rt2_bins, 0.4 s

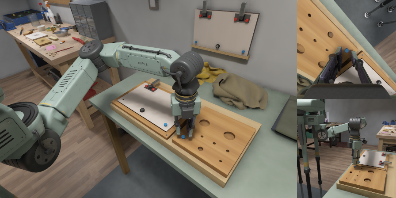R 543 -322 103, 0 1 -100, -48 87 0, 25. Base. Camera 147 -447 571, 66 43 -62, 47 -87 -10

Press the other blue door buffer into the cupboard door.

0 128 128 108 128 128 128 242 128 128 128
